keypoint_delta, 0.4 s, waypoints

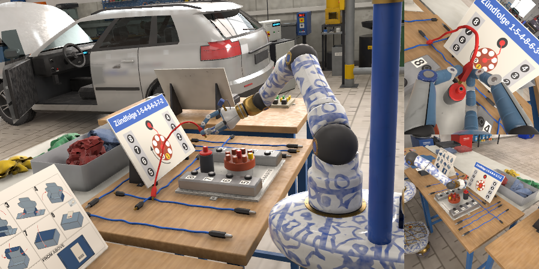R -38 485 1612, -92 38 4, 3 -2 100, 9, tips 0 -27 145, 5 0 146, -5 1 147. Base. Camera 1496, -3 30 95, 100 9 0

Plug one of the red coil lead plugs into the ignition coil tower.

R502529522497493480499492521t500523489i468484471m533483470 B500500500
